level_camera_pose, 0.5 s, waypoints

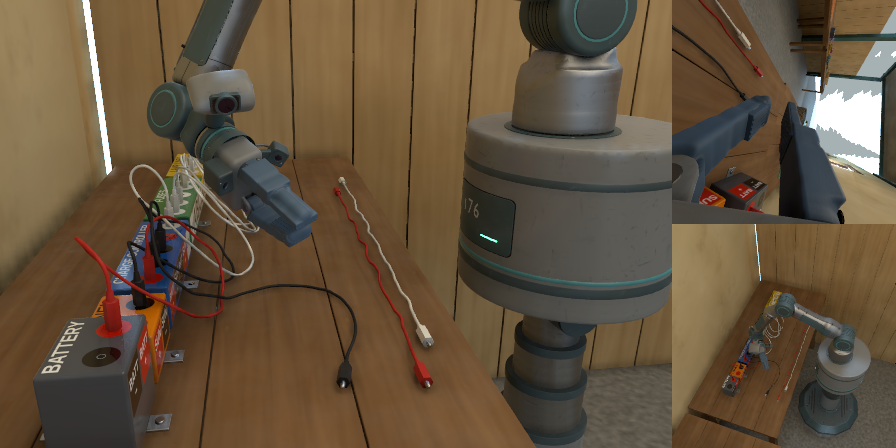R -42 228 651, 66 39 -64, 10 -89 -44, 17. Base. Camera 1160, 0 34 94, 100 0 0
R489557413566539436510411456017 B500500500

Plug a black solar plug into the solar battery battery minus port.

R496562397565573479565433465017
